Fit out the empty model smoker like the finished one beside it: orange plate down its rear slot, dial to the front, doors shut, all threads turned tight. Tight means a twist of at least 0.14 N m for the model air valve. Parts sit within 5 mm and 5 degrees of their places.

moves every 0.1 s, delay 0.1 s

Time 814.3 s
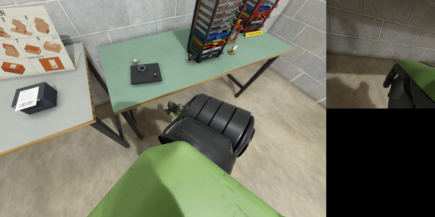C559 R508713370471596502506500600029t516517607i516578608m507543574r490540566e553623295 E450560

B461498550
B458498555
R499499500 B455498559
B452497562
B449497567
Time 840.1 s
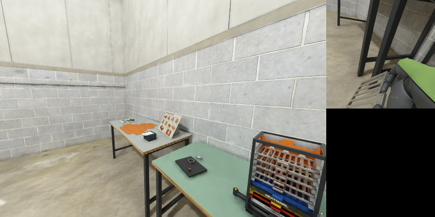C507 R487724392471595510512493599015t518524608i518564609m507543566r490538559e526641306 E453508

R470460529502500501500
R471458528503500501500
R473457527
R473455527502501501500
R474455525502501501500
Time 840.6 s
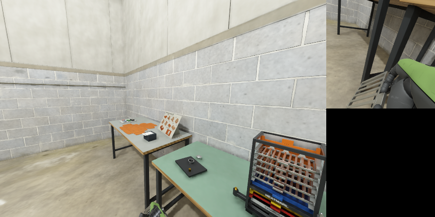C507 R472703407470594514513490599015t518524608i518564609m507543566r490538559e516635315 E453508

R476453523502500501500
R477452522502500501500
R478450521502500501500
R479449519502500502500
R481448517
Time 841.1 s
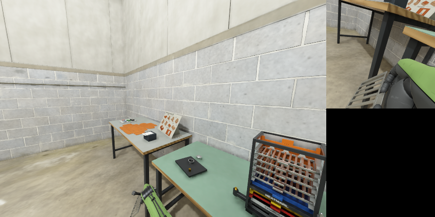C507 R459679419469593517514487598015t518524608i518564609m507543566r490538559e508626323 E453508

R482447516501500501500
R483446515501500501500
R484446514501500502500
R486445512502500502500
R488444510
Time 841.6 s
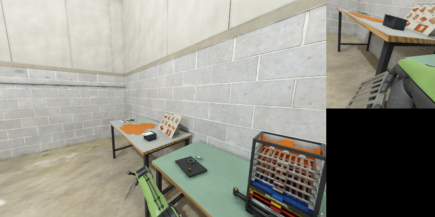C507 R450653427467592519514485598015t518524608i518564609m507543566r490538559e501615330 E453508

R489443508501500502500
R490446507501500502500
R494465504
hold
hold
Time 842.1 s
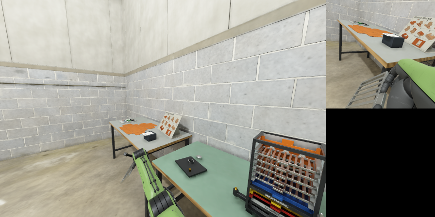C507 R445627432464591521515483598015t518524608i518564609m507543566r490538559e496604335 E453508

hold
R497477501501499501500
R494454502
R494439502501499502500
R496441500501499502500
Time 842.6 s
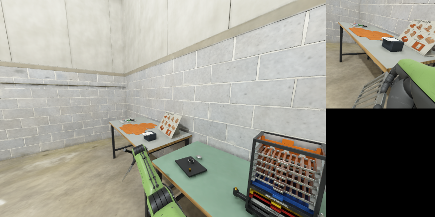C507 R444618432463591521514483598015t518524608i518564609m507543566r490538559e494600336 E453508

R498442499501499502500
R499442497501499502500
R501442495501499502500
R502441493501499502500
R504442492501499502500
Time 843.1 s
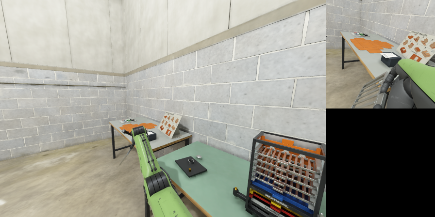C507 R443589431460589522513482597015t518524608i518564609m507543566r490538559e491585339 E453508

R506442490501498502500
R507443488501498502500
R509443487501498502500
R510445485501498502500
R512445483501498502500
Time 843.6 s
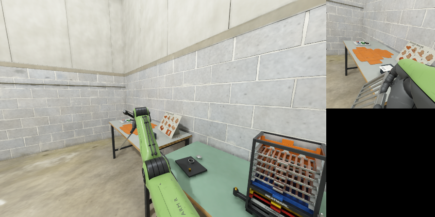C507 R446560426457587522511481598015t518524608i518564609m507543566r490538559e490570340 E453508

R513446481501498502500
R515447480501498503500
R516449479501498502500
R517449478501497502500
R519450476501497502500
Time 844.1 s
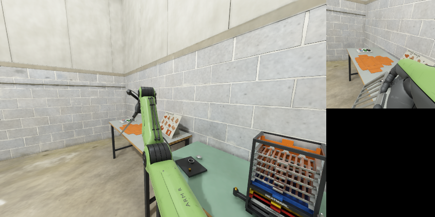C507 R453533417452585522508480598015t518524608i518564609m507543566r490538559e491555340 E453508

R520451474501497502500
R522453472501497502500
R523455471501497503500
R524457469502497502500
R525458468502497502500
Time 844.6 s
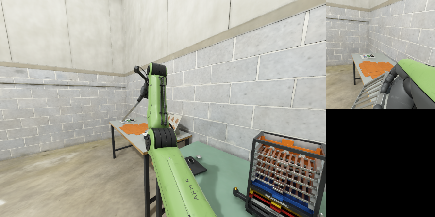C507 R464508404448583521504478597015t518524608i518564609m507543566r490538559e495539337 E453508

R526461468502497502500
R525464469501497502500
R521472474501497502500
R515480481
R508490490
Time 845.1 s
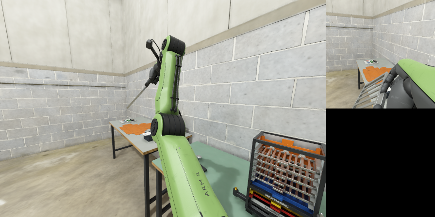C507 R476490388444580520500475597015t518524608i518564609m507543566r490538559e500527332 E453508

R502497496500499500500
hold
R499499500
hold
hold
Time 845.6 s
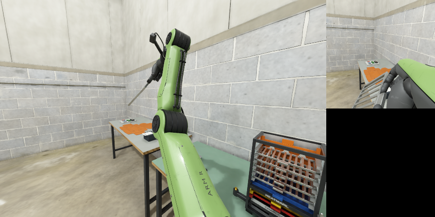C507 R478487386444580520498475597015t518524608i518564609m507543566r490538559e501525331 E453508

hold
B503500499
B508500497
B515500495
B521500494
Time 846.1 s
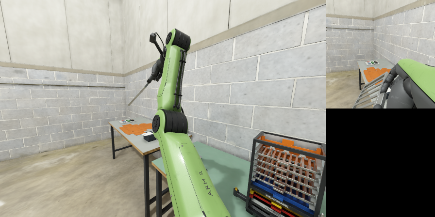C507 R478487386443580520498475597015t518524608i518564609m507543566r490538559e501525331 E453508

B528500493
B533500491
B539500489
B544499488
B550499486
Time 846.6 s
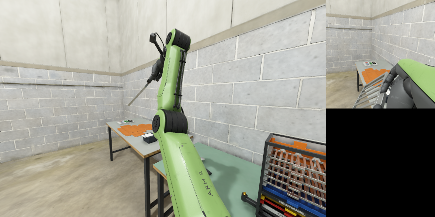C507 R478487386443580520498475597015t518524608i518564609m507543566r490538559e502525330 E453508

B554499486
B559499486
B563499484
B567499482
B569499481
